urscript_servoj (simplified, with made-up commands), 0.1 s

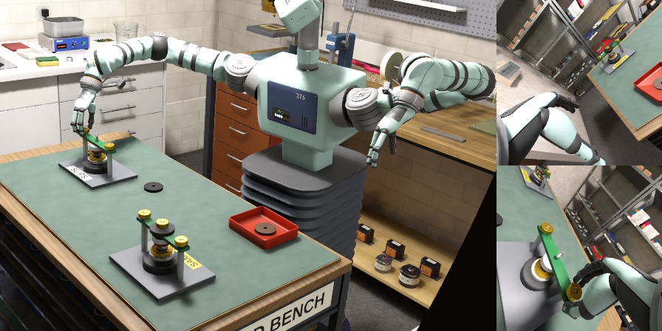R joints 70 91 -61 90 116 -61 14, 553 -416 129, -1 -1 -100, 95 32 -2, 35, tips 12 16 104, 20 63 106, 5 63 105. L joints 71 126 -49 111 134 -74 33, 397 459 282, 0 0 -100, -100 0 0, 81, tips 13 10 103, 18 -89 104, 3 -90 105. Torso joints 240. Camera 1547 996 767, -72 -57 -40, -64 76 7
right: servoj([1.2265, 1.5843, -1.0592, 1.5742, 2.0270, -1.0680, 0.2493])
right: rq_move(145)
right: set_thumb([0.012, 0.016, 0.104])
right: set_index([0.020, 0.063, 0.106])
right: set_middle([0.005, 0.063, 0.105])
left: servoj([1.2462, 2.2019, -0.8603, 1.9316, 2.3319, -1.2933, 0.5824])
left: rq_move(0)
left: set_thumb([0.013, 0.010, 0.103])
left: set_index([0.018, -0.089, 0.104])
left: set_middle([0.003, -0.090, 0.105])
set_torso([0.240])

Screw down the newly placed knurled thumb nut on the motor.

right: servoj([1.1843, 1.4713, -0.9521, 1.3174, 2.4388, -1.3282, -0.3775])
right: rq_move(147)
right: set_index([0.020, 0.061, 0.106])
right: set_middle([0.005, 0.062, 0.105])
left: servoj([1.2457, 2.2010, -0.8598, 1.9311, 2.3312, -1.2939, 0.5830])
